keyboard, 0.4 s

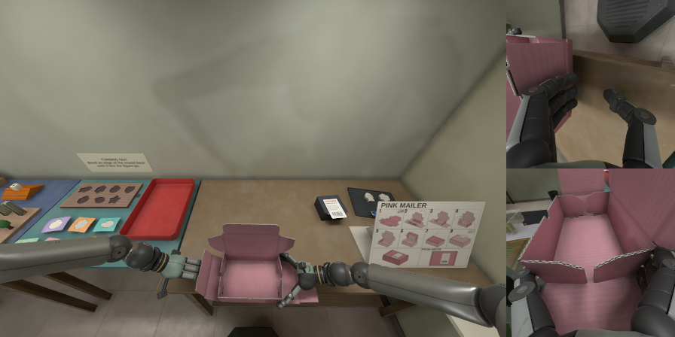R 96 766 216, -92 38 7, 7 -2 100, 126, tips 0 -89 136, 23 87 138, 0 83 140, -23 81 142. L -220 754 217, 63 77 -2, -77 63 2, 39, tips 0 29 145, 23 -28 146, 0 -28 146, -23 -28 147. Base. Head 0 41. Camera 801, 0 66 75, 100 0 0

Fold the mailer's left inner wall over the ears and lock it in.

R> thumb 0 -3 -2 index 0 3 -2 middle 0 1 -2 ring 0 1 0 L> d46 r24 s2 l12
